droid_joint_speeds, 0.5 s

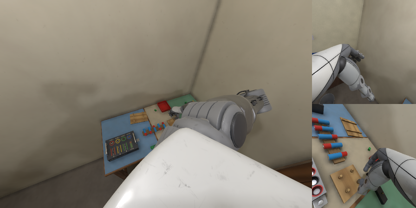R joints -41 64 -16 94 -2 -3 63, 251 -611 50, 1 0 -100, 100 -6 1, 13, tips 16 30 122, 18 72 124, 7 47 79, -11 44 71. L joints -21 79 95 122 -75 98 -105, 279 417 757, 50 -55 -67, -80 -59 -11, 104, tips 9 10 133, 25 -112 135, 7 -113 135, -11 -113 131. Torso joints 906. Base. Head -58 47. Camera 93 -67 822, 36 -57 -74, -84 -54 0

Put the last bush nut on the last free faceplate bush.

[0.02, 0.01, -0.03, -0.09, 0.02, 0.09, -0.03, 0.88, 0.000, 0.000, 0.000, 0.000, 0.000, 0.000, 0.000, 0.000, 0.000, 0.000, 0.000, 0.000, 0.00, 0.00, 0.00, 0.00, 0.00, 0.00, 0.00, 0.00, 0.000, 0.000, 0.000, 0.000, 0.000, 0.000, 0.000, 0.000, 0.000, 0.000, 0.000, 0.000, 0.000, 0.000, 0.000, 0.000, 0.00, 0.00]
